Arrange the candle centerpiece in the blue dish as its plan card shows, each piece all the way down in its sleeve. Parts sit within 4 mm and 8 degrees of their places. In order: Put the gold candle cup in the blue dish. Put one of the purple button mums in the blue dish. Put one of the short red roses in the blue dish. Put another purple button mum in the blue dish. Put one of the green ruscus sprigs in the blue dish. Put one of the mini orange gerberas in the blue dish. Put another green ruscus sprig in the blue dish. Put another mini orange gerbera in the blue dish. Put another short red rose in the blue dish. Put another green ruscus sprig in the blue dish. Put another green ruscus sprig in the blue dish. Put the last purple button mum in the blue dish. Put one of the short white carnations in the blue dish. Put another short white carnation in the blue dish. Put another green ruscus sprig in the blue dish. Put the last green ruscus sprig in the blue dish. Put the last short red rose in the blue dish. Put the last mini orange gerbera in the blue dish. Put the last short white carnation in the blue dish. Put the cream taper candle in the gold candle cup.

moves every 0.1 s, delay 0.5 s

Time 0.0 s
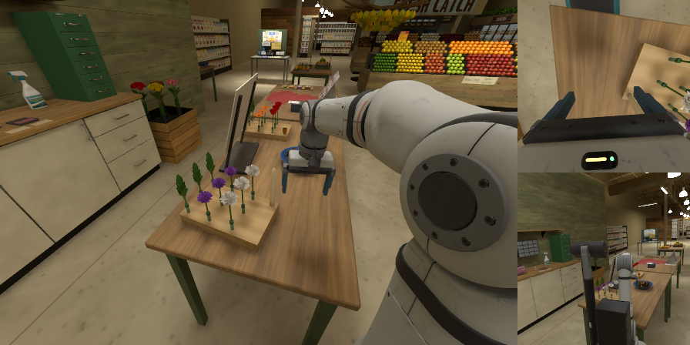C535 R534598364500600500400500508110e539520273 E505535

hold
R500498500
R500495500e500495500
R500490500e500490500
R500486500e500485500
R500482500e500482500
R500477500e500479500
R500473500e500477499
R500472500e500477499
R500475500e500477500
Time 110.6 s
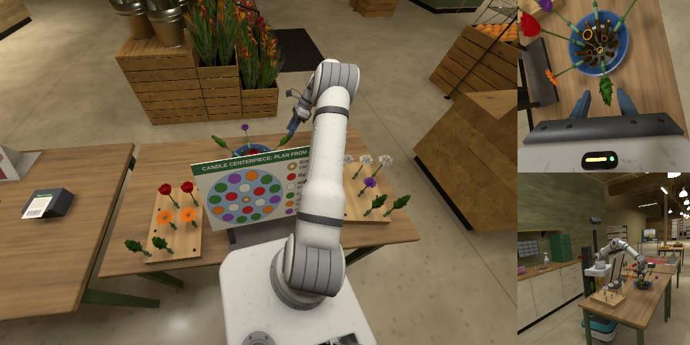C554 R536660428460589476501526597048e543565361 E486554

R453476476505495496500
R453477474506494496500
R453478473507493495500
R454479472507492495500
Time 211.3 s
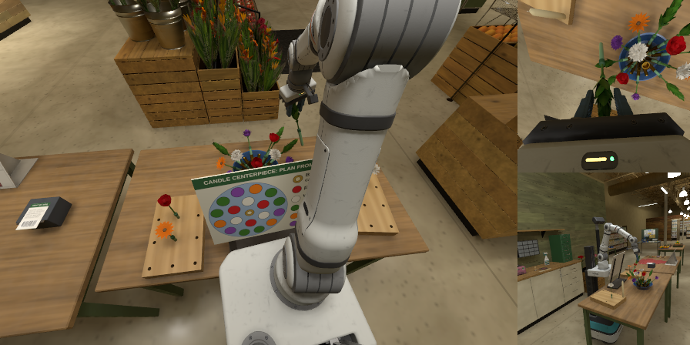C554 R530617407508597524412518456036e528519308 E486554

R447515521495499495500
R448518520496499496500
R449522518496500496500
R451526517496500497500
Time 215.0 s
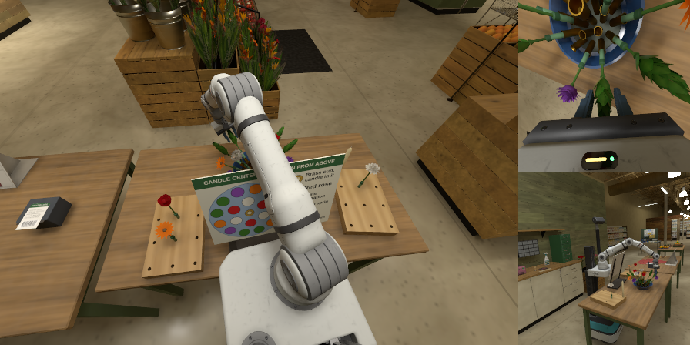C554 R468674429527596506416526452039e488568355 E486554

R491467498
R488460495
R485464487500500501500
R484476477501501501510
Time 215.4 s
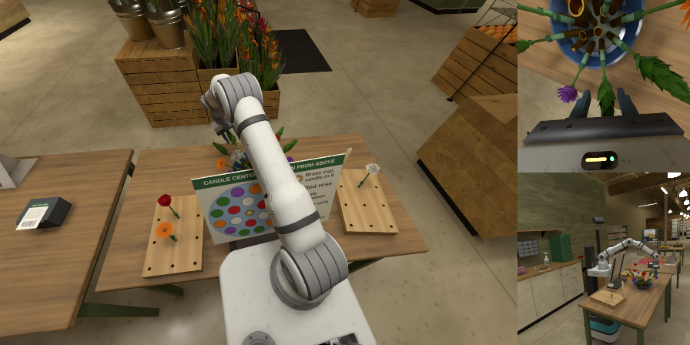C554 R468674429527596506416526452048e487569355 E486554

R480485464502503502500
R476488455503505502500
R473490450504508504500
R473492449506510505500
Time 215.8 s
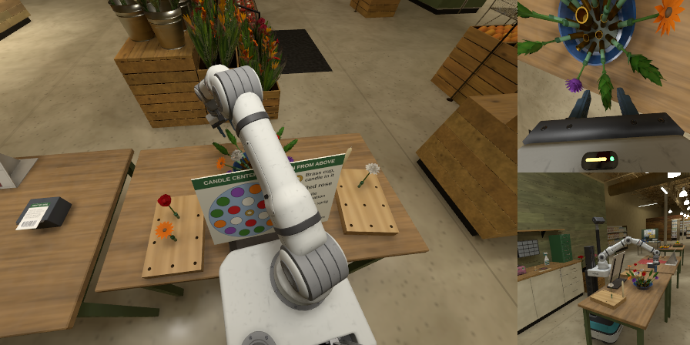C554 R464661428527596506416526452048e487563352 E486554

R473494449506511506500
R474495448506511506500
R474495449505511507500
R474495449505511507500
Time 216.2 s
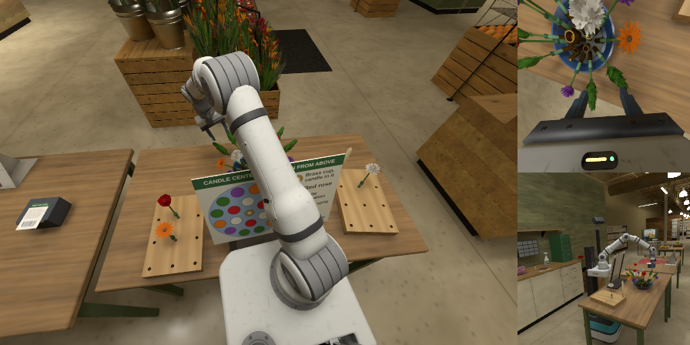C554 R456655413524597508413526457058e485553342 E486554

R473495449505511507500
R473496449505511507500
R474496449505511507500
R474496449505511507500
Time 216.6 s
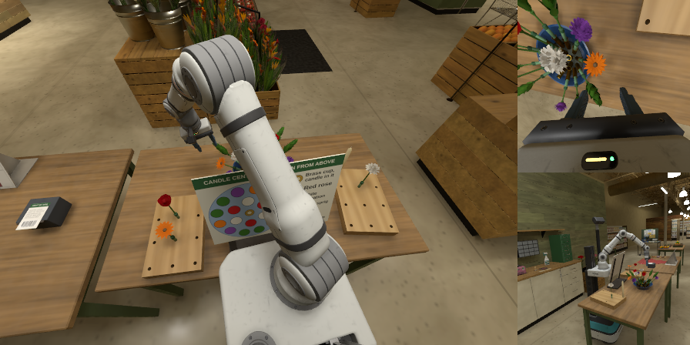C554 R446653395519597513407522471058e483542329 E486554

R474496449504511507500
R474497449504511507500
R474499449503509506500
R474500449502506505500
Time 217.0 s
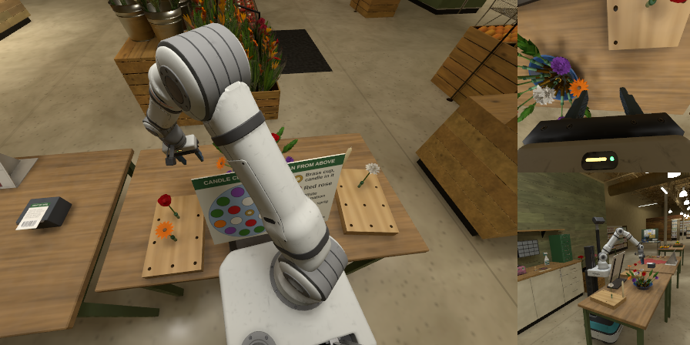C554 R434651373511597519401513489058e482534316 E486554

R476504454501504503500
R480508462
R488512478
R494512491
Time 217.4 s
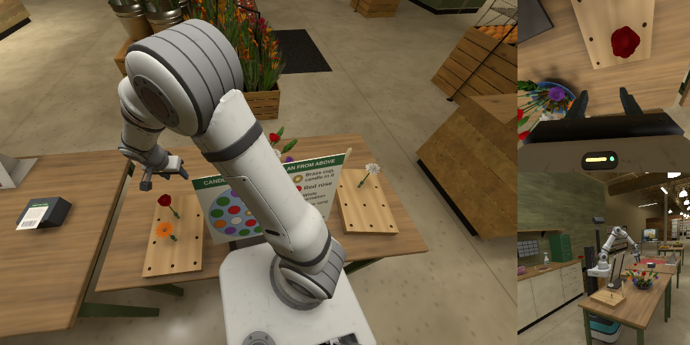C554 R425650355506597524400505503058e480530304 E486554

R499509500
R500505501
hold
hold
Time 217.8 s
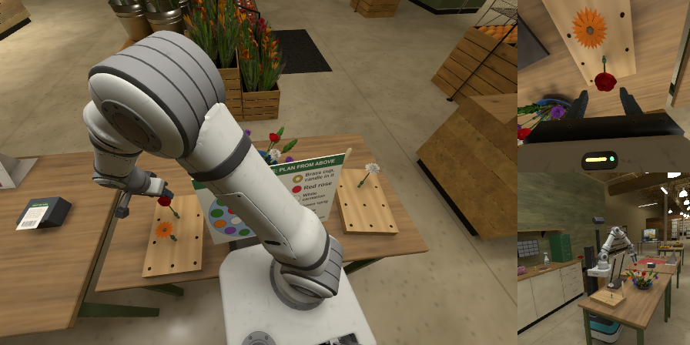C554 R415652335503596526400501510058e476530295 E486554

hold
R500500500
R500501500
R500506502
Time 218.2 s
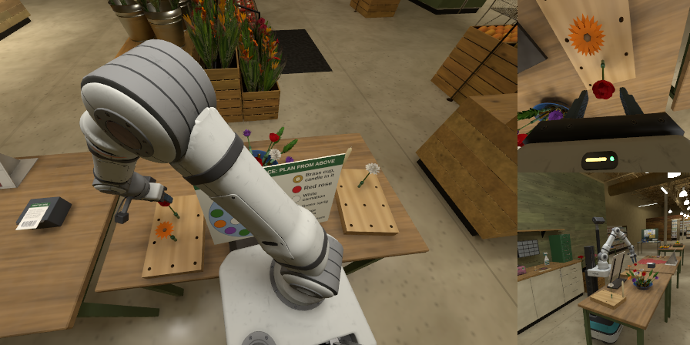C554 R414655334503597526400501510058e473532295 E486554

R501512504500500501497
R501517505
R501520505500500500497
R501517505
R500512504500500500497
R500506502
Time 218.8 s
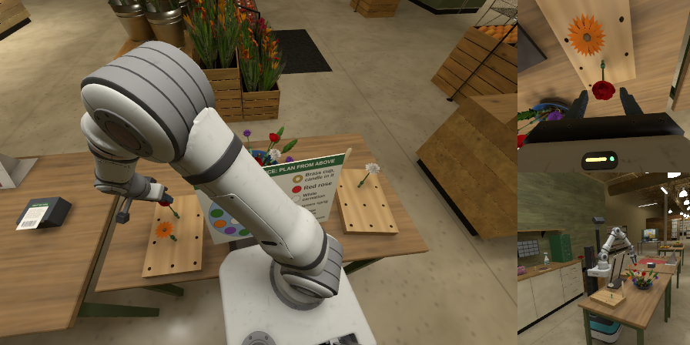C554 R414657335503597526400501510058e473532296 E486554

R500502500500500501497
hold
R501499500500500500497
hold
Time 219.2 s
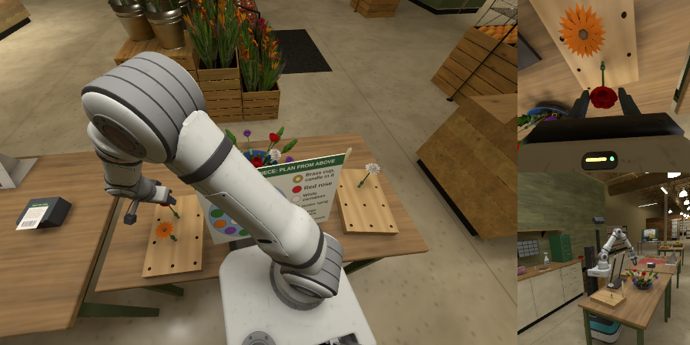C554 R415663336503597526400500510053e469535298 E486554

R500499500500500500497
R500493500
R500483500500500500497
R501471501500500500497
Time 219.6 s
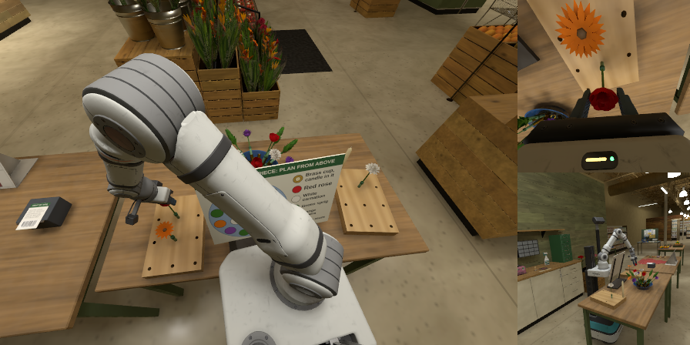C554 R415665337502597526400499510045e468536299 E486554

R501463502500500500497
R504459513500499499497
R508459527500498498497
R513461540498497497497
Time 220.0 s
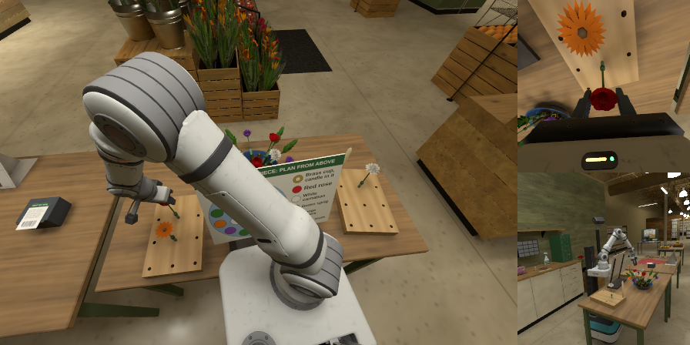C554 R415663337502597526400500510044e469536299 E486554

R516464545497495497497
R519466546497492496497
R521469547497491495497
R523471548497491494500
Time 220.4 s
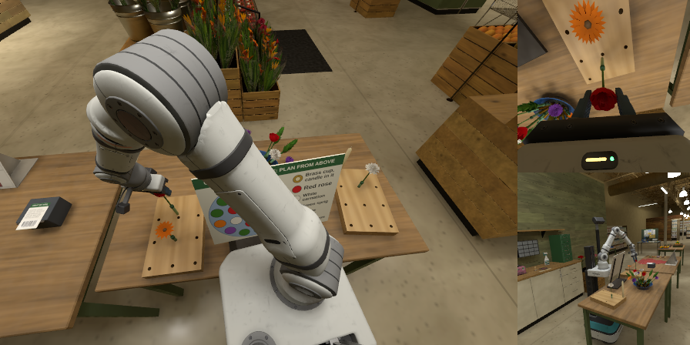C554 R416648340502597526400500509043e476530297 E486554

R524474548497491494497
R527477548496490494500
R530480548496490495500
R533486548496490495500
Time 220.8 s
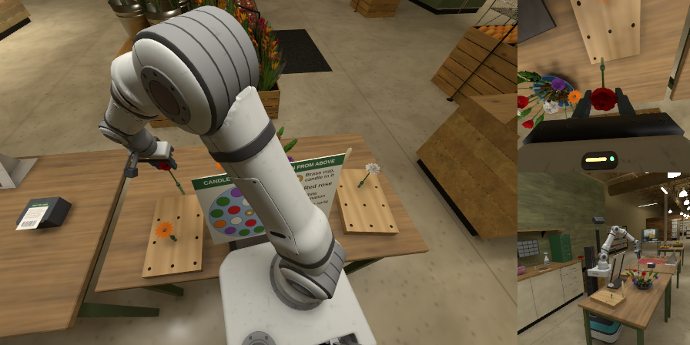C554 R423634358505597522400505500042e484527301 E486554

R536491547496491495500
R539496545496491495500
R541501544496491495500
R543510541496490495500
